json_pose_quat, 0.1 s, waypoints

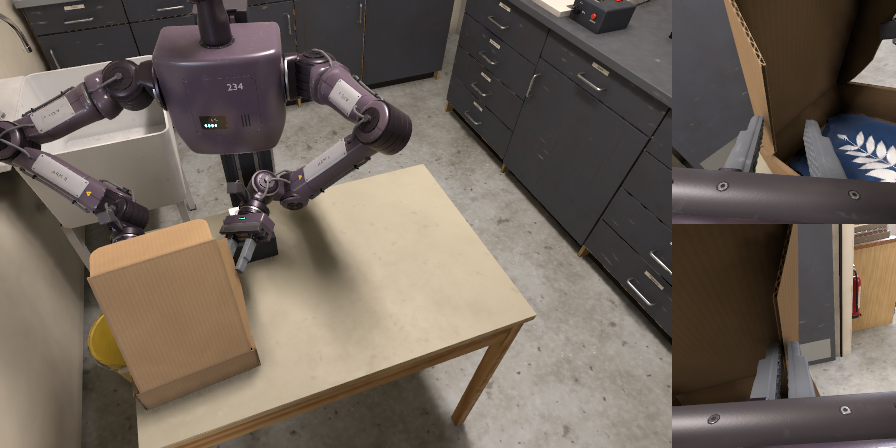R 565 -190 1003, 98 14 -11, 14 -99 -8, 6. L 500 9 993, 92 -33 -20, -38 -83 -40, 37. Base. Camera 1094 166 1759, -67 7 -74, 11 99 0
{"right": {"position": [0.565, -0.190, 1.003], "rotation": [0.075, -0.746, -0.025, -0.661], "gripper": 0.006}, "left": {"position": [0.500, 0.009, 0.993], "rotation": [0.025, -0.717, 0.290, -0.633], "gripper": 0.037}, "base": [0.000, 0.000, 0.000]}

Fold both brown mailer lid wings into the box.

{"right": {"position": [0.567, -0.194, 1.004], "rotation": [0.076, -0.747, -0.027, -0.660], "gripper": 0.008}, "left": {"position": [0.500, 0.007, 0.993], "rotation": [0.023, -0.715, 0.294, -0.634]}}
